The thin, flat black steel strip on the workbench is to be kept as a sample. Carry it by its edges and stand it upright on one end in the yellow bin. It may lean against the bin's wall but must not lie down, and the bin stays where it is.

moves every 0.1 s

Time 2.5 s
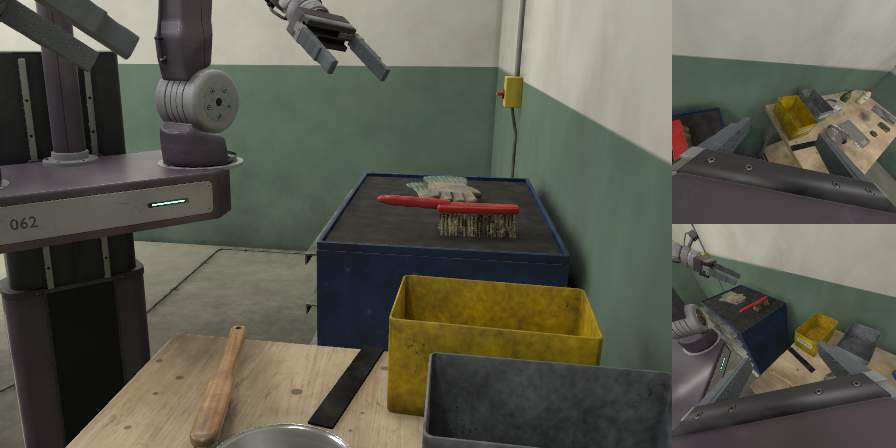C516 R443505418569557545561487422110e373457446 L511513521550552431425487435110e442453521

L500500500500500500496
L500507493500503500500
L500518481500507500497
L500529471500511499500
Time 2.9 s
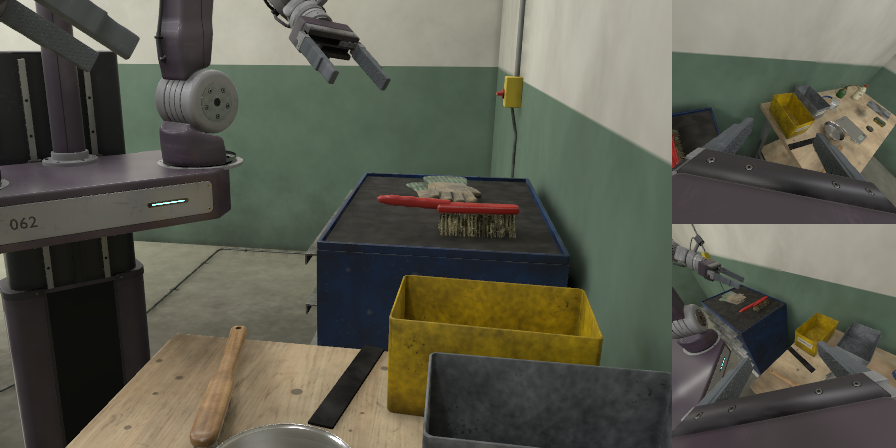C516 R443505418569557545561487422110e373457446 L511518516546552428421487440103e443453522

L499537465501514499496
L498540461501516499500
L498541460501516499496
L497541461501516499500
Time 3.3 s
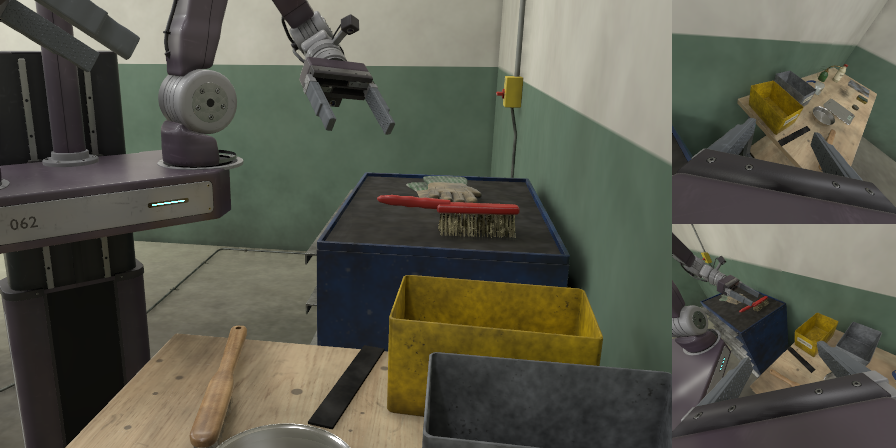C516 R443505418569557545561487422110e373457446 L511536499529552420409489461095e453454529

L496541461501515499496
L495541461501515499500
L493541461501514499497
L492540461501513499500
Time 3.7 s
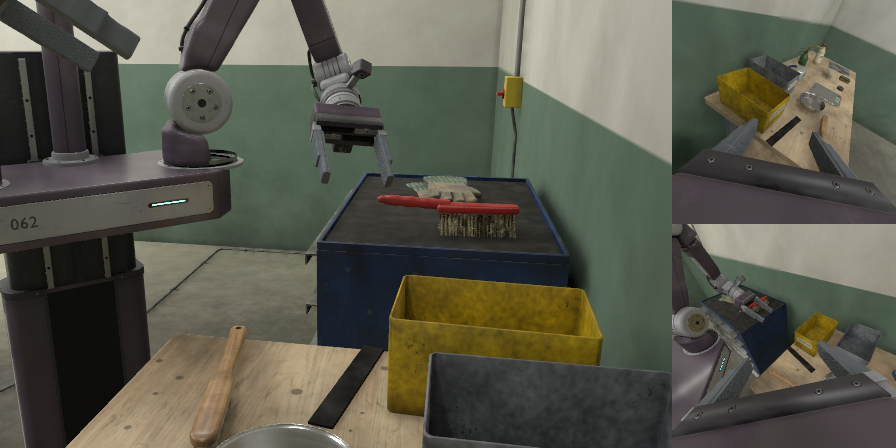C516 R443505418569557545561487422110e373457446 L509551484513553416403490479088e471460531

L491540461502513498496
L490540461502513497500
L489540461501513498496
L489540462501512498500
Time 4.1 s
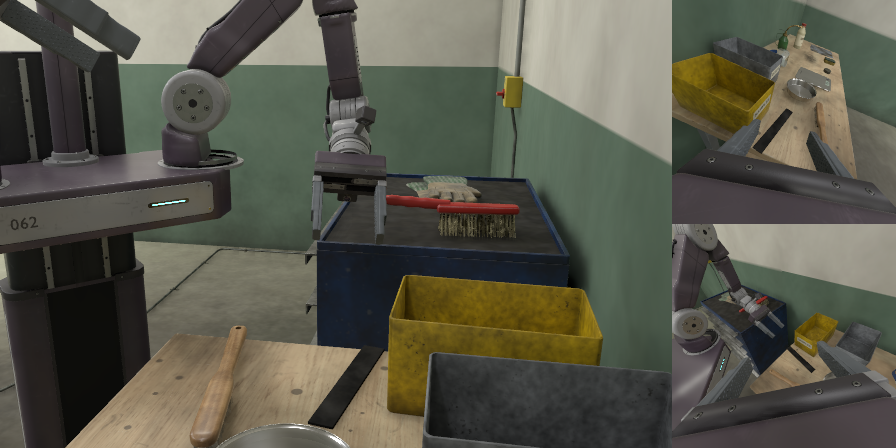C516 R443505418569557545561487422110e373457446 L505571465495554416400493501080e490471524

L490540463501511497496
L490540463501511497500
R498499500 L490540463501511497500
L492539464501511497500
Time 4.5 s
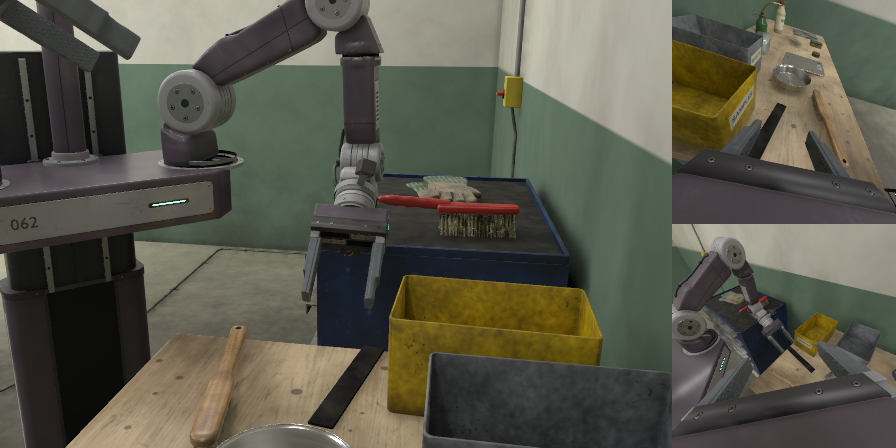C516 R443505418569557545561487422110e373457446 L501588449483556419402497518076e501486509

L494537466501510497500
L496531472501508497500
L498523480500505497500
L500513489500502498500
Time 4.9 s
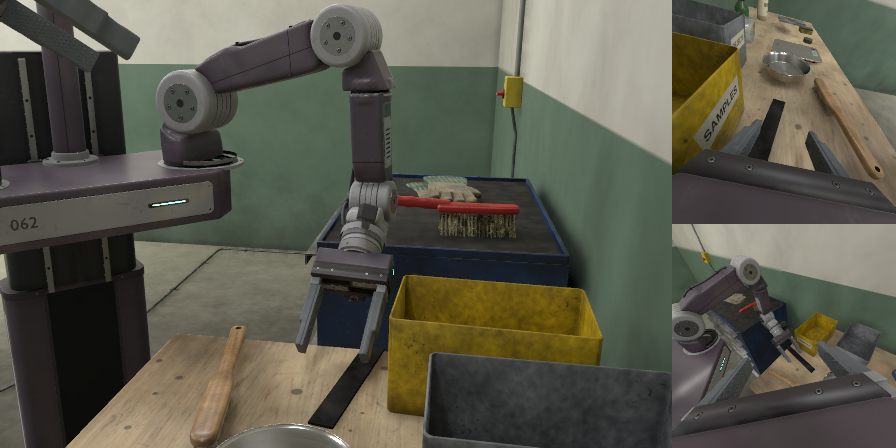C516 R443505418569557545561487422110e373457446 L500600439476557421404499529076e505499497

hold
hold
L499499501500500500500
hold
hold
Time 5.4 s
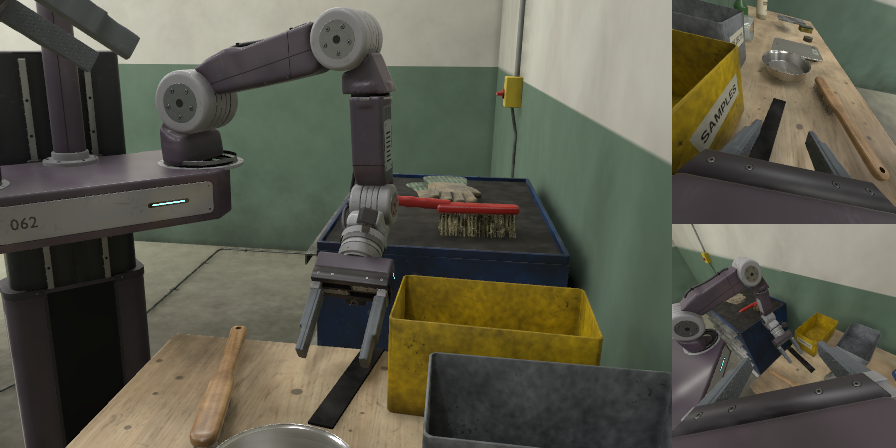C516 R443505418569557545561487422110e373457446 L500601438476557422404500529076e505500496

L500500500
L500501499
L501503499
L501503498
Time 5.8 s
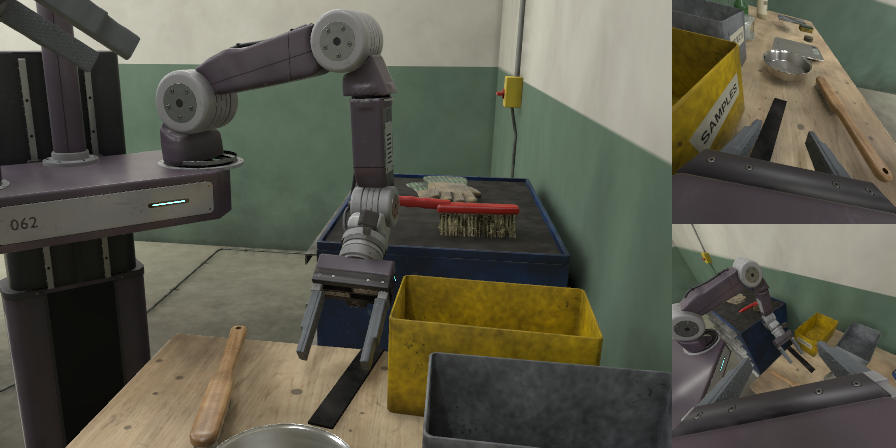C516 R443505418569557545561487422110e373457446 L500602437476557422404500529076e505501495

L500503498
L500504498
L500504499
L501503499
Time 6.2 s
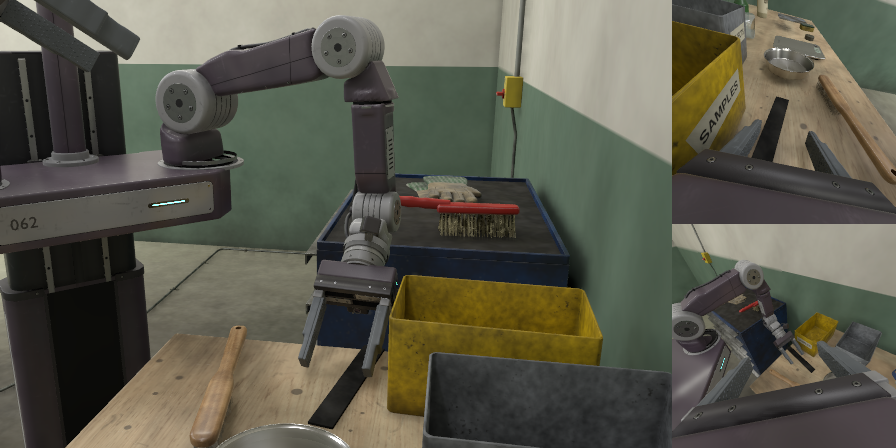C516 R443505418569557545561487422110e373457446 L501604436476557422404500529076e505503495

L500503499
L500503499
L500504499
L500504499
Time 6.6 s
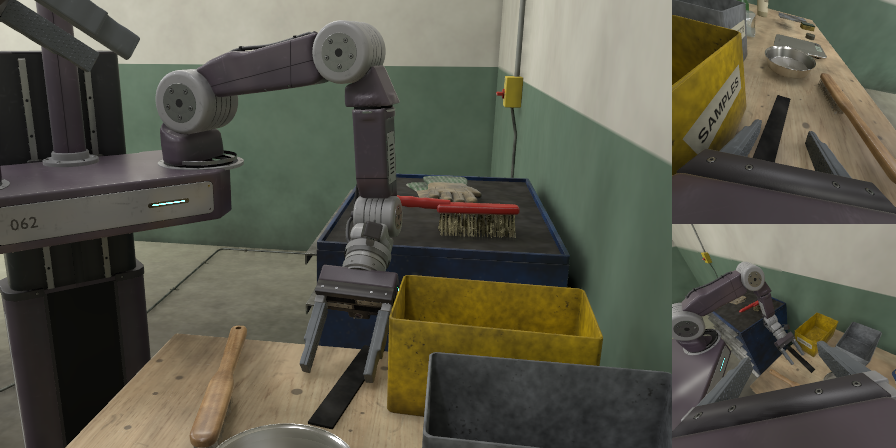C516 R443505418569557545561487422110e373457446 L501606436476557422404500529076e506505494

L500504500
L499505501
L499499501
hold
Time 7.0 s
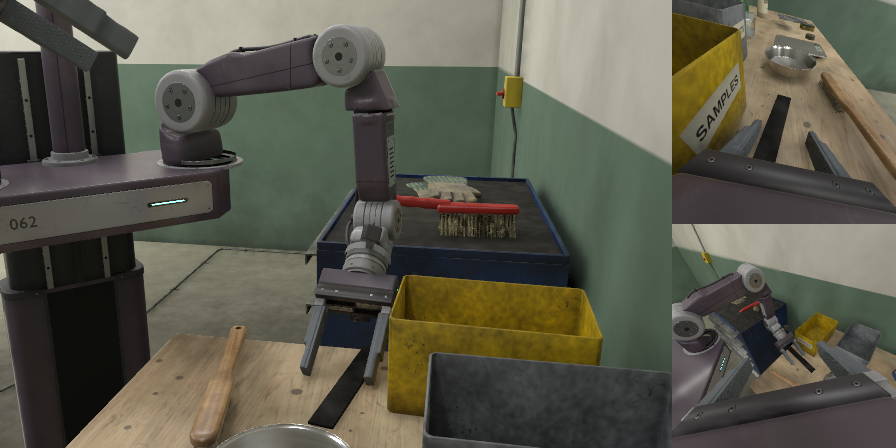C516 R443505418569557545561487422110e373457446 L501607436476557421404500529076e506506494

hold
hold
hold
hold
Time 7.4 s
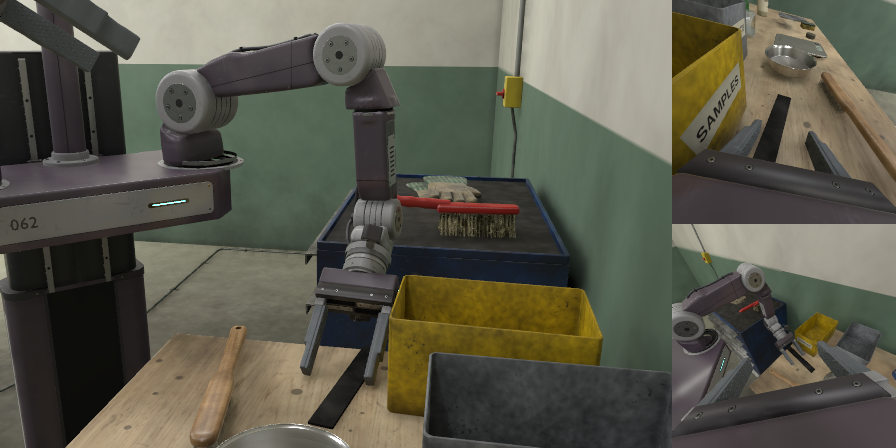C516 R443505418569557545561487422110e373457446 L501607435476557422404500529076e506505494

L499499501500500500460
L499499500500500500460
L499499500500500500460
L499499501500500500460
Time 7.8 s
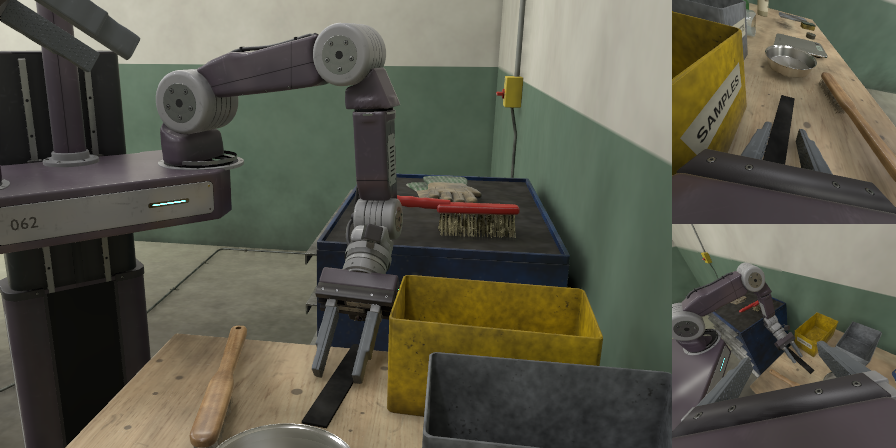C516 R443505418569557545561487422110e373457446 L501607435476557422404500529035e506505494

L499499501500500500465
hold
hold
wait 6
L498498501
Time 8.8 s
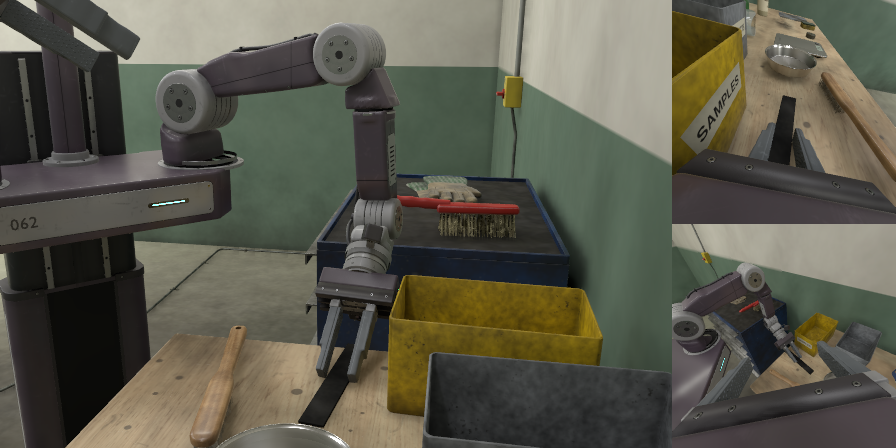C516 R443505418569557545561487422110e373457446 L501607435476557422404499529031e506505494

hold
hold
hold
L497489504501502497500
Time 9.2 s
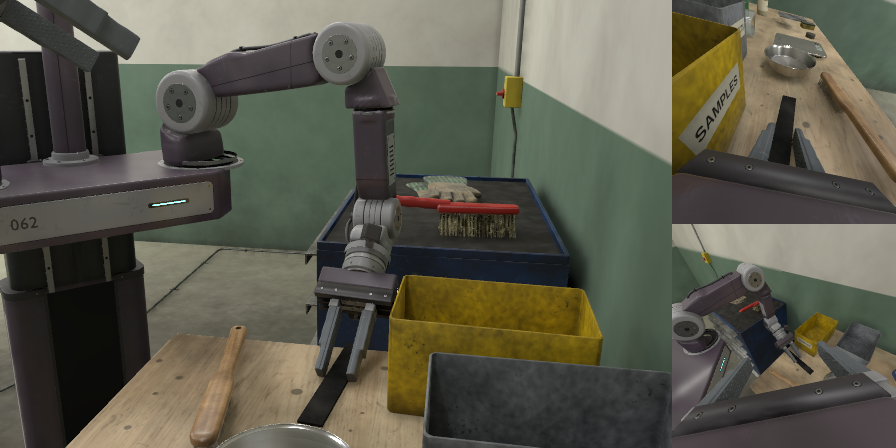C516 R443505418569557545561487422110e373457446 L501606436476558422404500530031e506505494

L494477507502503493500
L494465510503505490500
L497457512504508488500
L504454511504510487500
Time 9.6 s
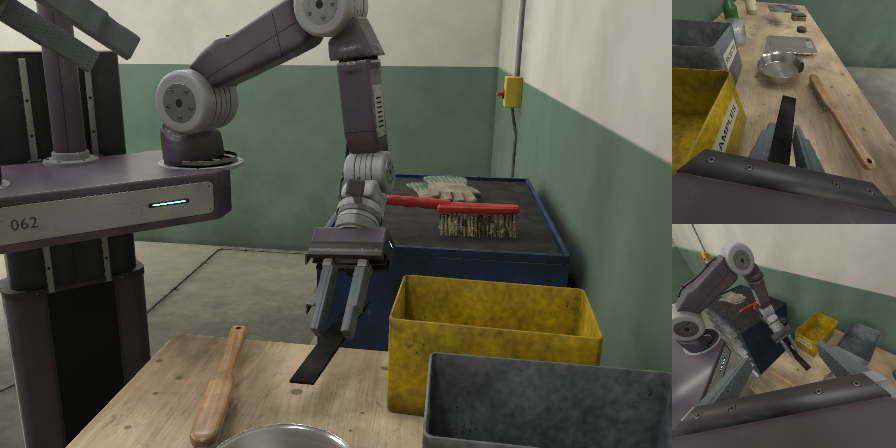C516 R443505418569557545561487422110e373457446 L500591440479566427409513538031e499488496

L512455509505510486500
L521458507505510486500
L527459504505511485500
L531461503505510485500
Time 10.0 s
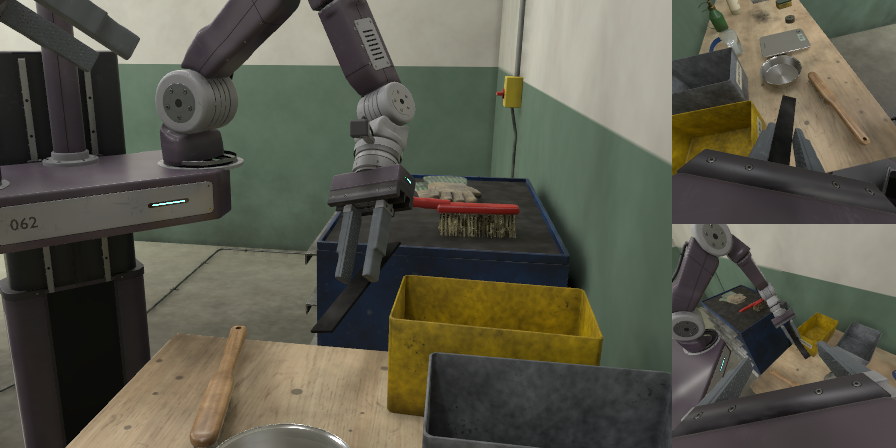C516 R443505418569557545561487422110e373457446 L509573443484575436420528553031e487472501

L532463503506510485500
L533465502506510486500
L535468501506509485500
L536472501507509485500
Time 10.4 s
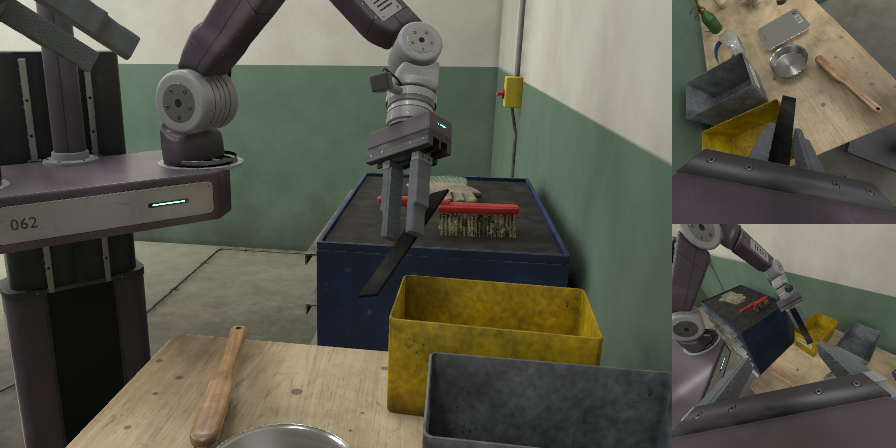C516 R443505418569557545561487422110e373457446 L524560444492584446436537567031e482468503

L537475501507509485500
L539479501507508485500
L540483501507508485500
L540487500508508485500
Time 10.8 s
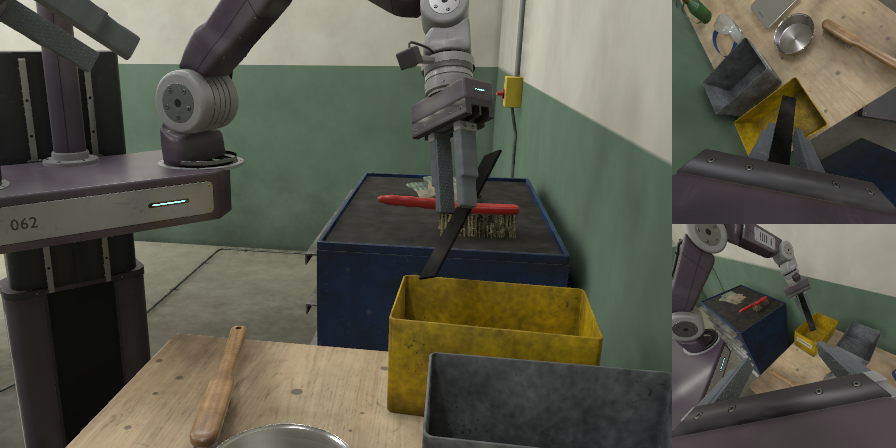C516 R443505418569557545561487422110e373457446 L541552444504590457454540579031e484470501

L540490499508508485500
L540492499508508485500
L541493499507507485500
L540495499507507485500
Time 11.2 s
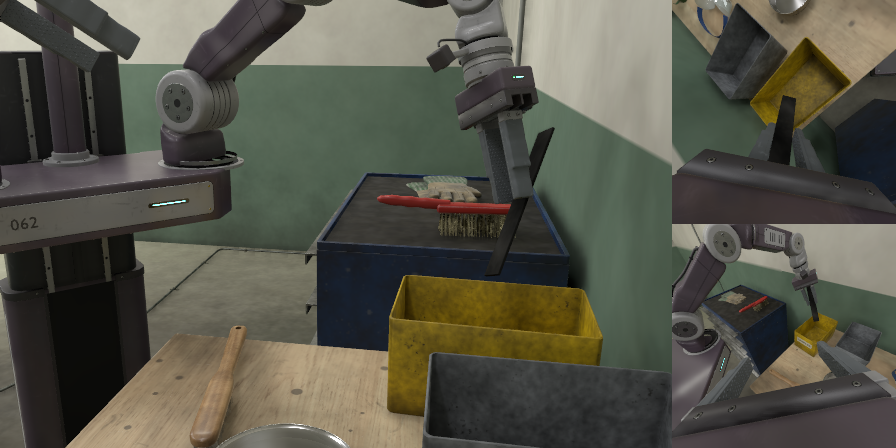C516 R443505418569557545561487422110e373457446 L559549444519592467472538588031e489477496

L538496499508507485500
L531497499507506487500
L521499499504504491500
L510499500502502495500
